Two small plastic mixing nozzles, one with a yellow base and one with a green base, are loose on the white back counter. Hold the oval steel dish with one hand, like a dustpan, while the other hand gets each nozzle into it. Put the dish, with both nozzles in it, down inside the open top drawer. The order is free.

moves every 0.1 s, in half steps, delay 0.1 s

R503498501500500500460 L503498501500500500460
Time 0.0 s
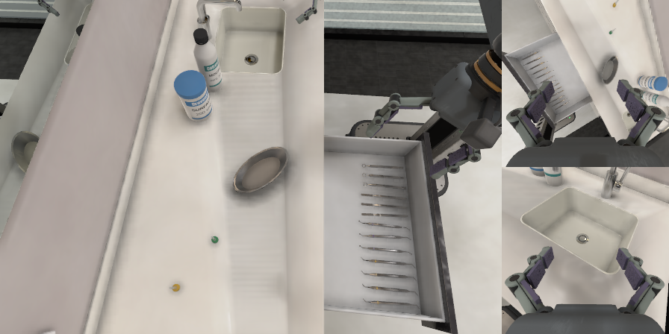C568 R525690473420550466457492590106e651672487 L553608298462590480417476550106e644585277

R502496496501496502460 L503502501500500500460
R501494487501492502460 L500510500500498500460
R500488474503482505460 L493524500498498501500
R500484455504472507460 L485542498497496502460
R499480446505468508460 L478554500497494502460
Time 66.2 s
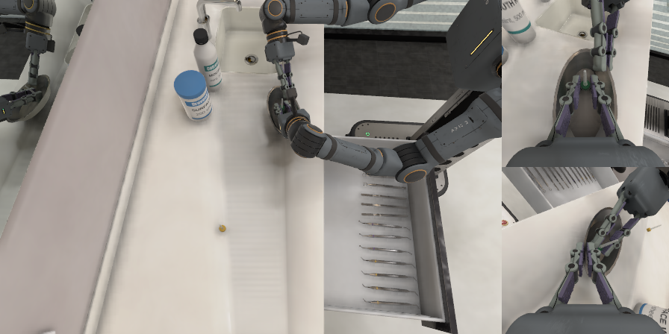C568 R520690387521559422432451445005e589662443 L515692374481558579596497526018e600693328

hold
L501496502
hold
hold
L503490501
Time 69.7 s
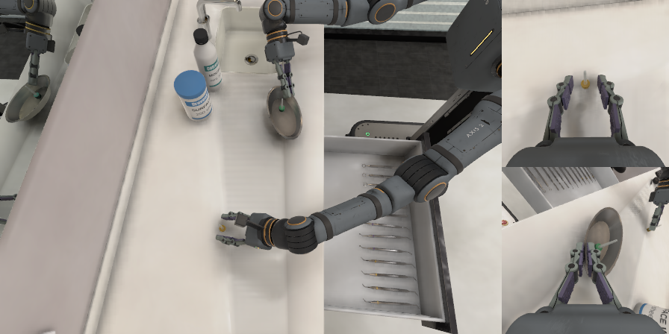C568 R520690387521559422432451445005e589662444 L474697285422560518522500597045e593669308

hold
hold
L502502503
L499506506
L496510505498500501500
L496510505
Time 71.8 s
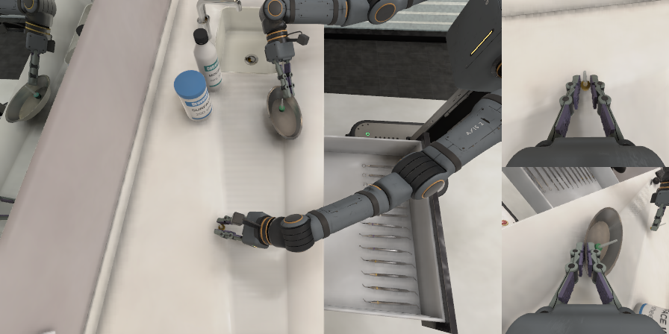C568 R520690387521559422432451445005e589662444 L472694286422560517522500598017e591667310

hold
L504490502
hold
hold
hold
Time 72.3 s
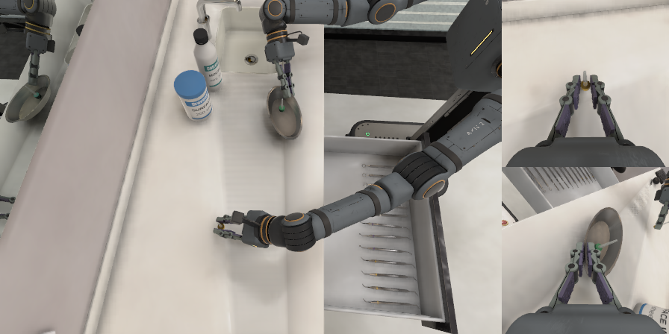C568 R520690387521559422432451445005e589662444 L472692286422560517522500598017e591666309

hold
hold
hold
L507498503
hold
L507496503
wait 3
L509490514500504500500
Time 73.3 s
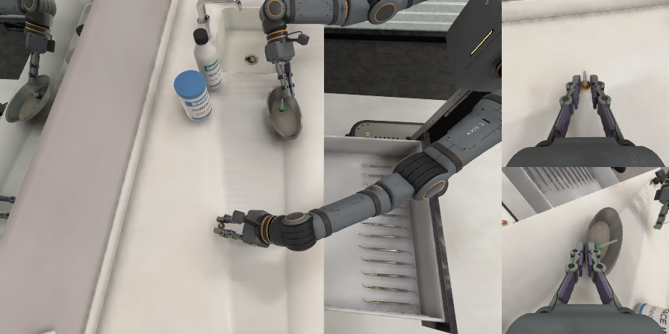C568 R520690387521559422432451445005e589662444 L473692286422560517522500598017e592667309

L517480527500508500500
L530464552500516500500
L543452575500522500500
L552454597500530500500
L559464612503534501500
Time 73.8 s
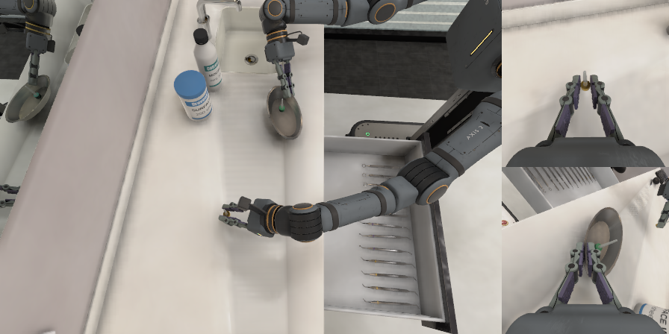C568 R520690387521559422432451445005e589662444 L479685297424560526533501595017e597673307

L563474619503538501500
L565478622502538499500
L565478622502538499500
L565480622502538499500
L565480622503540498500
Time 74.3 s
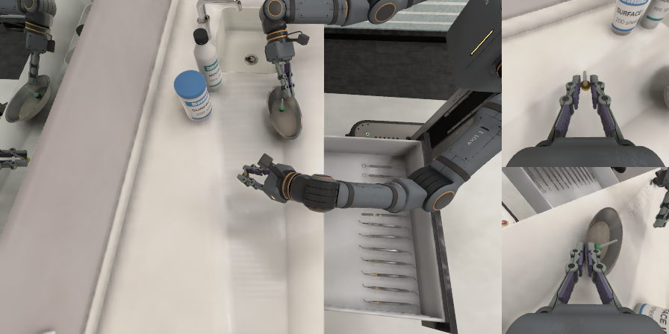C568 R520690387521559422432451445005e589662444 L492681322433560545556500583017e604680305

L565480622503540498500
L567480621502538499500
L567480621502538499500
L567480621503538501500
L566480619503538501500
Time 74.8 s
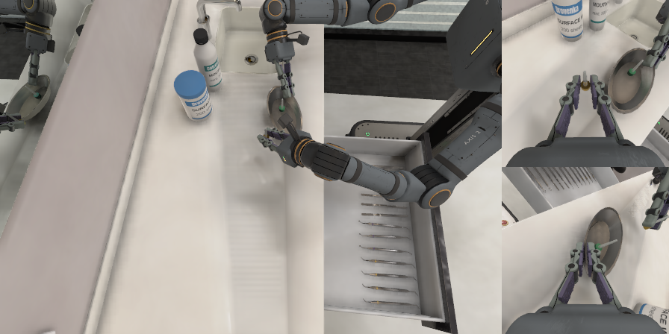C568 R520690387521559422432451445005e589662443 L506677348449560562577499564017e604685310

L563488614502536499500
L558502606502534499500
L541528576502524499500
L525554543502514499500
L511566517
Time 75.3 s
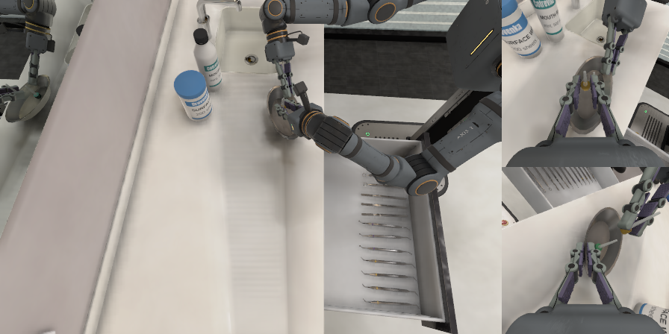C568 R520690387521559422432451445005e589662443 L516680367463559572588498547017e604692319

L506562506
L504550502
L504536502
L501520502
L501506502
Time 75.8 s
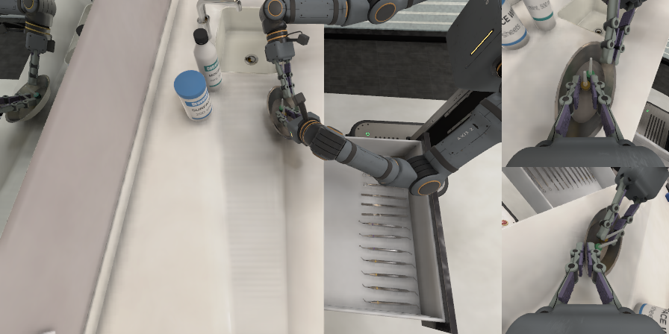C568 R520690387521559422432451445005e589662443 L516691368464559572589498546017e609696319

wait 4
L503498501
hold
L500498500
hold
hold
hold
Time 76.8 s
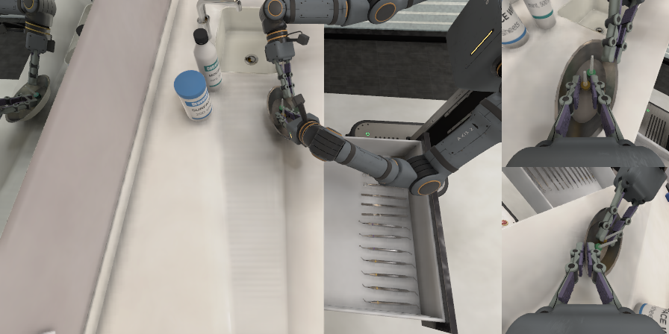C568 R520690387521559422432451445005e589662443 L516692368464559572589498546017e608696320

L504498502500500500514
hold
hold
hold
hold
hold
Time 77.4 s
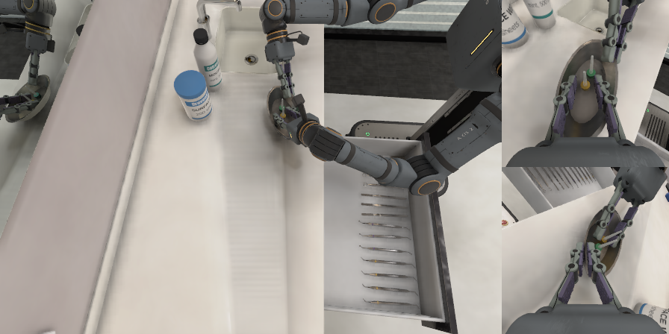C568 R520690387521559422432451445005e589662443 L516692368464559572589498546031e609696320

L503494501
L503484501
L503468501
L501444502
L500422500
L496412493503500493500
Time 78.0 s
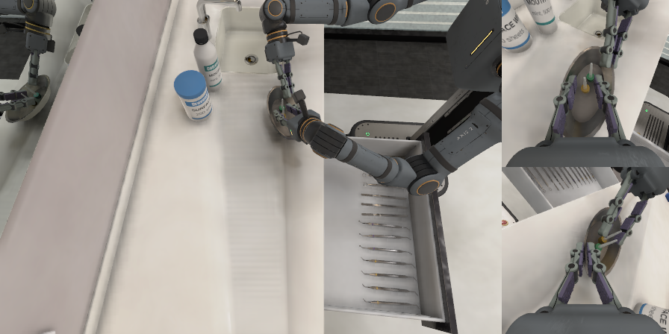C568 R520690387521559422432451445005e589662443 L516684368464559572589498546031e605693319

L490416485506500487503
L480448472511500476500
L472482463515500467500
L467508459517498463500
L466516458519498462500
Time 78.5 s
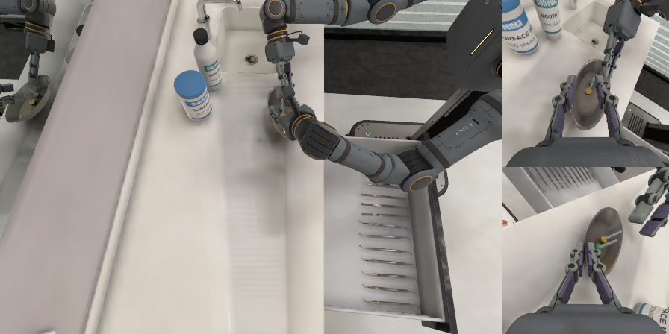C568 R520690387521559422432451445005e589662443 L511675361475558577586477545034e595683319

L469518458517498463500
L472516463515498467500
L480512472510498475500
L487508482505498482500
L495502492504498491500
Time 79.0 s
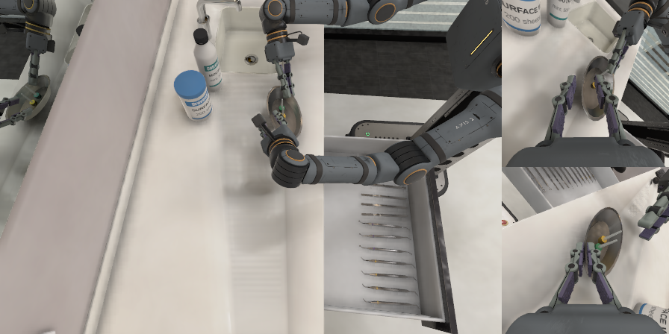C568 R520690387521559422432451445005e589662443 L505678354487554583578454542034e588673321

hold
hold
hold
L509510504
L514524508
L525544513
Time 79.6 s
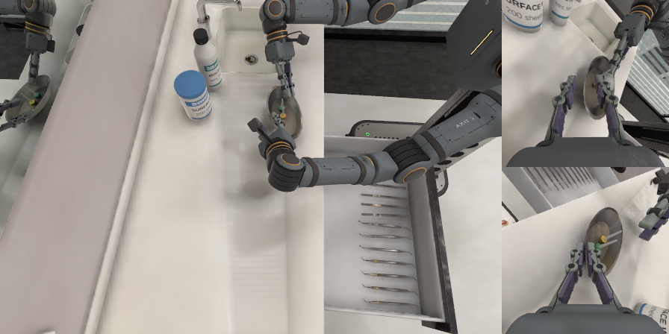C568 R520690387521559422432451445005e589662443 L505679353488554583577452542034e589674321

L530554517
L530552517
L523540514
L514522508
hold
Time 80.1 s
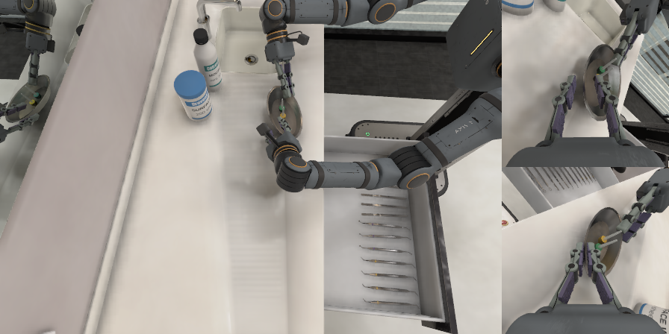C568 R520690387521559422432451445005e589662443 L510690356487554583577452543034e595682320

hold
L504498502497500499466
hold
hold
L504496502500500500500
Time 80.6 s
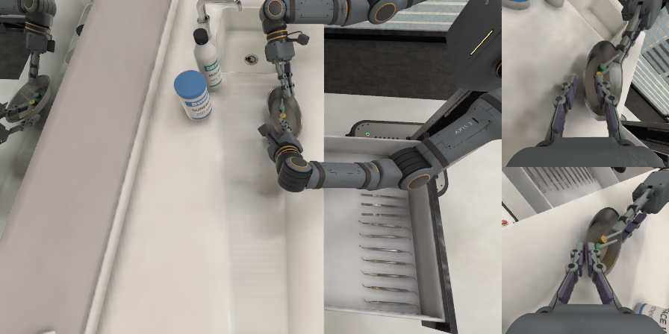C568 R520690387521559422432451445005e589662443 L510691356488555583577452543024e595683320

hold
hold
hold
hold
hold
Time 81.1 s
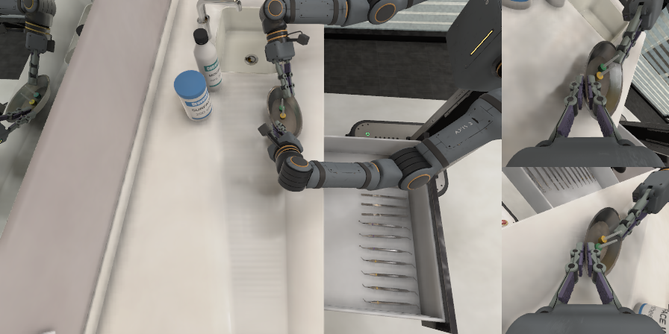C568 R520690387521559422432451445005e589662443 L510691356487555583576452544007e595683320

hold
R504498502500500500524
hold
hold
hold
hold
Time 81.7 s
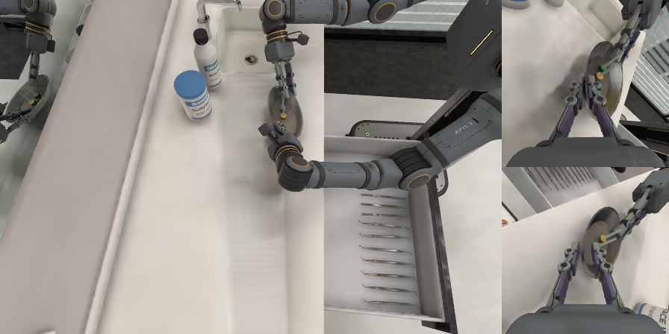C568 R520690387521559422432451445030e589661444 L510691356488555583577452543006e595683320

hold
R509490504
R514480508
R520462513
R528442522
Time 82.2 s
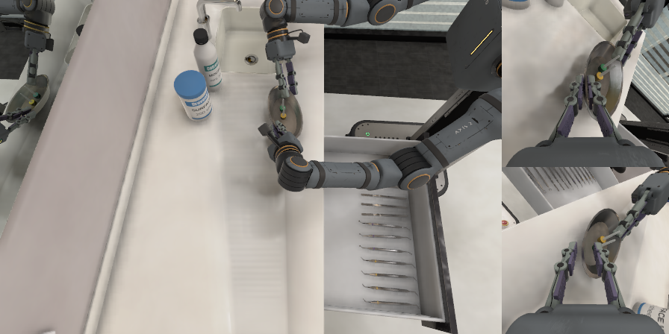C568 R521687388520559422432451445030e590664443 L510691356488555583577452543006e595683320

R533428533
R533424548
R525434555500500500530 L510498496
R517452549 L519498485500504500500
R511470536 L537498469501508502500
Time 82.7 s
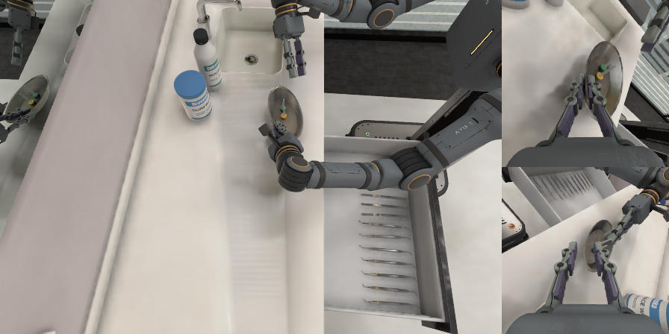C568 R526673397519559422432451446030e591669446 L511691355488555583577452543006e596683319

L557498452501512502500
L572498438501516502500
R504496502 L582498431500518500500
L584498430500518500500
L584500430500518500500
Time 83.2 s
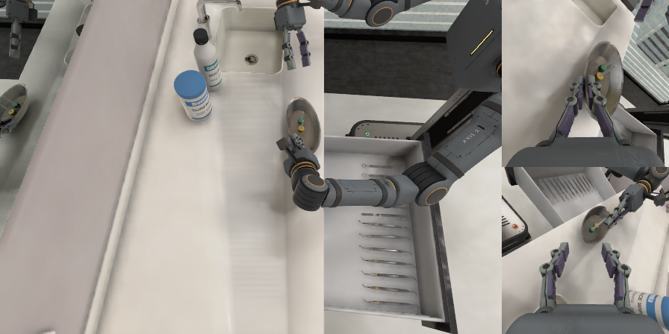C568 R527671399520559422432451445060e591668448 L525691342496554584581453534006e605683307

L584500430501518502500
L584500428499518503500
L584500428498518501500
L583502429500518500500
L578512429500512500500
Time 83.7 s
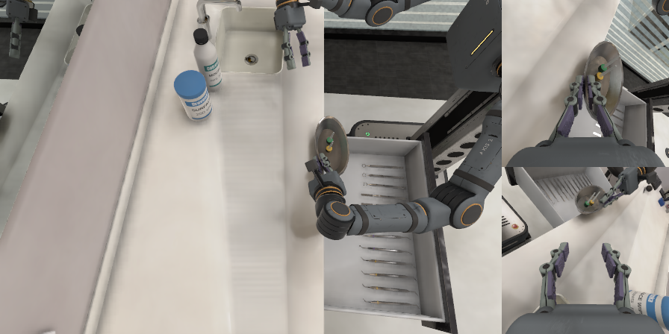C568 R527671399520559422432451445060e591668448 L543691327506555583586455524006e618678292

L572526426
L561542428500498500500
L550558433500488500500
L537572439500482500500
L527582442498476501500
